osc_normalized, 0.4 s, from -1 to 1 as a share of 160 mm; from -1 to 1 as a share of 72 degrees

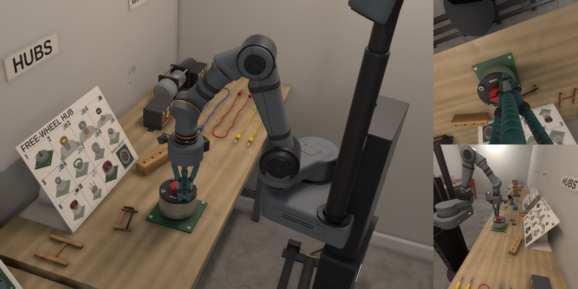R 365 228 108, 0 0 -100, -57 82 0, 12. Base. Camera -206 1168 1013, 38 -75 -55, -87 -49 7

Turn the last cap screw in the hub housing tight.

[0.000, 0.000, 0.000, 0.000, 0.000, -0.106, 0.89, 0.000, 0.000, 0.000]
